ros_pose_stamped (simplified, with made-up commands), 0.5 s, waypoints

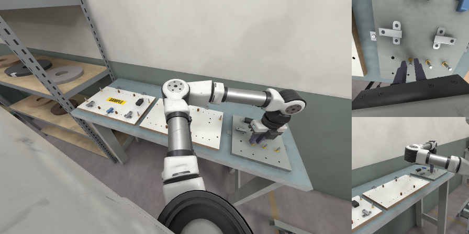R 677 -137 29, 0 0 -100, 48 -88 0, 20. Base. Head 28 46. Camera 241 38 493, 61 33 -72, 47 -88 0
pose: {position: {x: 0.6768, y: -0.1372, z: 0.0289}, orientation: {x: 0.969, y: 0.248, z: -0.001, w: 0.001}}
gripper: {position: 0.0202}
base: {forward: 0.0000, left: 0.0000, turn_left: 0.000}
head: {pan: 0.492, tilt: 0.798}

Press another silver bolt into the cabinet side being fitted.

pose: {position: {x: 0.6768, y: -0.1372, z: 0.0169}, orientation: {x: 0.969, y: 0.246, z: -0.001, w: 0.001}}
base: {forward: -0.0006, left: -0.0002, turn_left: 0.000}
